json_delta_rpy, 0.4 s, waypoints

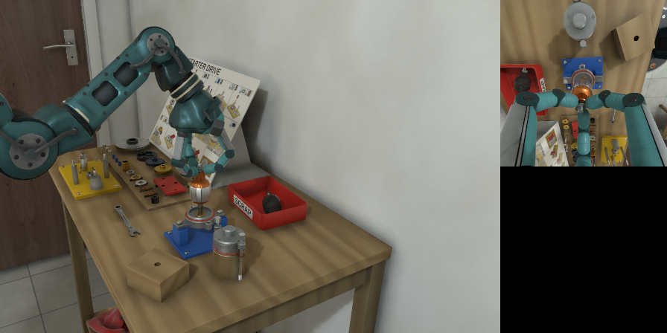R 564 29 148, 1 1 -100, -80 59 0, 15, tips 0 -18 136, 11 6 136, -14 8 136. Base. Camera 187 -659 494, 54 75 -39, 81 -58 2

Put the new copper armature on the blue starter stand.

{"arm": {"position": {"x": 0.1, "y": 0.1, "z": -2.5}, "rotation": {"roll": 0.0, "pitch": -0.1, "yaw": 0.0}, "grip": 0.00, "thumb": {"thumb_x": 0.0, "thumb_y": 8.9, "thumb_z": -6.4}, "index": {"index_x": -11.0, "index_y": -3.0, "index_z": -7.2}, "middle": {"middle_x": 12.0, "middle_y": -9.0, "middle_z": -11.0}}}
